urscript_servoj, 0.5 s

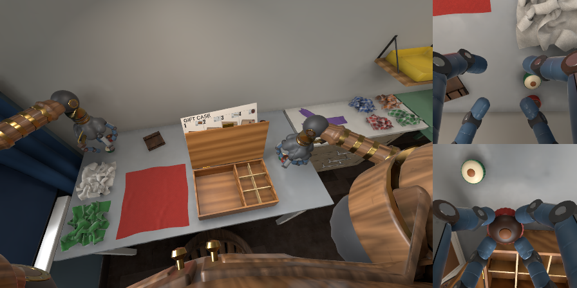R joints 96 72 -113 129 57 -82 -96, 449 -448 159, 8 -3 -100, -69 72 -8, 44, tips 0 -32 178, 32 0 179, 1 32 179, -31 0 178. L joints 62 79 -101 89 79 -79 -17, 695 449 188, 0 1 -100, -69 72 1, 70, tips 0 45 179, 44 0 179, 0 -45 178, -45 0 179. Torso joints 478. Base. Camera 105 -14 911, 55 -11 -83, -19 -98 0
servoj([1.6685, 1.2534, -1.9725, 2.2441, 0.9929, -1.4254, -1.6673]) # right
rq_move(197) # right
set_thumb([0.000, -0.032, 0.178]) # right
set_index([0.032, 0.000, 0.179]) # right
set_middle([0.001, 0.032, 0.179]) # right
set_ring([-0.031, 0.000, 0.178]) # right
servoj([1.0839, 1.3773, -1.7702, 1.5528, 1.3729, -1.3747, -0.2961]) # left
rq_move(163) # left
set_thumb([0.000, 0.045, 0.179]) # left
set_index([0.044, 0.000, 0.179]) # left
set_middle([0.000, -0.045, 0.178]) # left
set_ring([-0.045, 0.000, 0.179]) # left
set_torso([0.478])
set_base([0.000, 0.000, 0.0000])

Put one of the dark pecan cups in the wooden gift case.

servoj([1.5515, 1.1868, -1.9950, 2.3135, 0.9154, -1.5060, -1.4847]) # right
rq_move(217) # right
set_thumb([0.000, -0.024, 0.175]) # right
set_index([0.020, -0.001, 0.174]) # right
set_middle([0.001, 0.021, 0.174]) # right
set_ring([-0.021, 0.000, 0.174]) # right
set_index([0.045, 0.000, 0.179]) # left
set_base([0.000, 0.000, -0.0004])
